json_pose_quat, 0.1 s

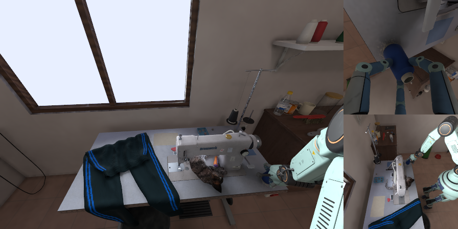R 378 -369 88, 44 -37 -82, 63 -52 57, 42, tips 0 -28 146, 26 13 146, -27 14 146. Base. Camera 61 203 754, 80 -6 -59, -8 -100 0
{"arm": {"position": [0.378, -0.369, 0.088], "rotation": [0.272, 0.864, 0.405, 0.126], "gripper": 0.042, "thumb": [0.000, -0.028, 0.146], "index": [0.026, 0.013, 0.146], "middle": [-0.027, 0.014, 0.146]}, "base": [0.000, 0.000, 0.000]}

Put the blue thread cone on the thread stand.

{"arm": {"position": [0.378, -0.369, 0.108], "rotation": [0.269, 0.865, 0.405, 0.128], "gripper": 0.027, "thumb": [0.000, -0.017, 0.142], "index": [0.009, 0.007, 0.139], "middle": [-0.010, 0.006, 0.140]}}
